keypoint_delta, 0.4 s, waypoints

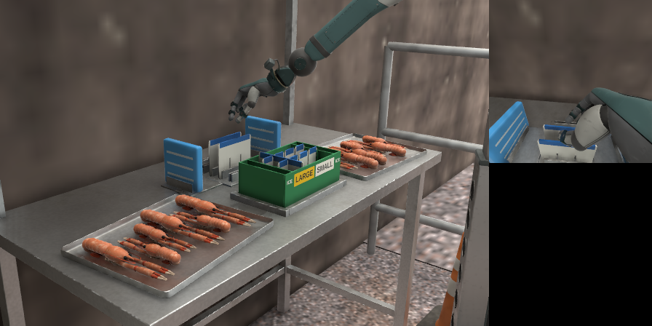R -23 349 1442, -50 79 -36, -57 1 82, 8, tips 15 31 124, 16 63 125, 6 44 74. Base. Camera 522, 0 32 95, 100 0 0

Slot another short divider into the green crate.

R499567502501500497496499505t500500500i500500500m500500500 B500500500
